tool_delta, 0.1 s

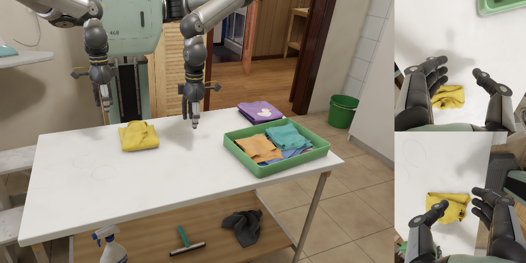R -316 448 921, 3 100 -7, -39 8 92, 45, tips 0 -32 145, 23 30 147, 0 31 147, -23 30 147. L -1 478 884, -1 100 0, 19 0 -98, 48, tips 0 34 145, 23 -33 147, 0 -33 147, -23 -32 147. Base. Camera 1374, 2 51 86, 100 -3 0

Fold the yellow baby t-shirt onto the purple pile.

R489494501499500484499t500500500i500499500m500500500r500500500 L500500500500500500501t500500500i500500500m500500500r500500500 B500500500
